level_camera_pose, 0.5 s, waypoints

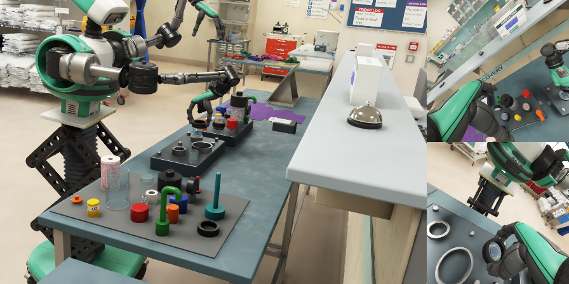R -17 439 1502, 0 100 0, -88 0 47, 52, tips 15 13 124, 24 80 126, 6 80 125, -10 43 56, -22 42 51. L -15 128 1756, 0 100 0, -98 0 21, 96, tips 15 12 123, 21 -106 124, 4 -106 125, -13 -107 122, -28 -104 102. Base. Camera 575, 3 33 95, 100 -8 0
R496610626500600500412500547052t500500500i500500500m500500500r500500500l500500500 L496532689500600500402500521096t500500500i500500500m500500500r500500500l500500500 B500500500

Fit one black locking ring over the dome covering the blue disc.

R494612633499600500406499534037t501521497i499489499m500490498
